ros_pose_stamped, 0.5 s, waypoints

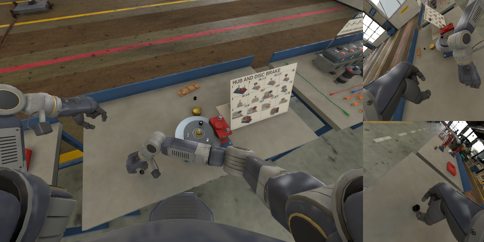R 276 202 47, 0 0 -100, -31 95 0, 18, tips 15 24 124, 15 70 125, 6 44 75, -10 40 66, -22 39 60. L 381 309 310, 0 0 -100, -70 71 0, 16, tips 15 -25 124, 15 -69 125, 6 -43 74, -10 -40 66, -22 -39 59. Base. Head 0 57. Camera 103 2 756, 54 0 -84, 0 -100 0
right_pose: {position: {x: 0.2762, y: 0.2021, z: 0.0466}, orientation: {x: -0.158, y: 0.987, z: 0.000, w: 0.001}}
right_gripper: {position: 0.0181}
right_thumb: {thumb_x: 0.0146, thumb_y: 0.0236, thumb_z: 0.1245}
right_index: {index_x: 0.0152, index_y: 0.0696, index_z: 0.1254}
right_middle: {middle_x: 0.0065, middle_y: 0.0437, middle_z: 0.0746}
right_ring: {ring_x: -0.0098, ring_y: 0.0402, ring_z: 0.0661}
right_little: {little_x: -0.0216, little_y: 0.0392, little_z: 0.0595}
left_pose: {position: {x: 0.3810, y: 0.3093, z: 0.3103}, orientation: {x: -0.381, y: 0.925, z: -0.002, w: 0.001}}
left_gripper: {position: 0.0163}
left_thumb: {thumb_x: 0.0151, thumb_y: -0.0247, thumb_z: 0.1244}
left_index: {index_x: 0.0151, index_y: -0.0690, index_z: 0.1252}
left_middle: {middle_x: 0.0061, middle_y: -0.0430, middle_z: 0.0741}
left_ring: {ring_x: -0.0100, ring_y: -0.0404, ring_z: 0.0657}
left_little: {little_x: -0.0216, little_y: -0.0388, little_z: 0.0593}
base: {forward: 0.0000, left: 0.0000, turn_left: 0.000}
head: {pan: 0.002, tilt: 0.999}

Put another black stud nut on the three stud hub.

right_pose: {position: {x: 0.2752, y: 0.1999, z: 0.0187}, orientation: {x: -0.158, y: 0.987, z: 0.000, w: 0.000}}
right_gripper: {position: 0.0177}
right_thumb: {thumb_x: 0.0146, thumb_y: 0.0237, thumb_z: 0.1245}
right_index: {index_x: 0.0145, index_y: 0.0693, index_z: 0.1251}
right_middle: {middle_x: 0.0064, middle_y: 0.0437, middle_z: 0.0746}
right_ring: {ring_x: -0.0091, ring_y: 0.0402, ring_z: 0.0659}
right_little: {little_x: -0.0212, little_y: 0.0397, little_z: 0.0597}
left_pose: {position: {x: 0.3814, y: 0.3082, z: 0.3108}, orientation: {x: -0.381, y: 0.925, z: -0.002, w: 0.001}}
left_gripper: {position: 0.0158}
left_thumb: {thumb_x: 0.0154, thumb_y: -0.0249, thumb_z: 0.1243}
left_index: {index_x: 0.0149, index_y: -0.0692, index_z: 0.1252}
left_middle: {middle_x: 0.0061, middle_y: -0.0430, middle_z: 0.0738}
left_ring: {ring_x: -0.0100, ring_y: -0.0404, ring_z: 0.0650}
left_little: {little_x: -0.0214, little_y: -0.0389, little_z: 0.0593}
base: {forward: 0.0000, left: -0.0001, turn_left: 0.000}
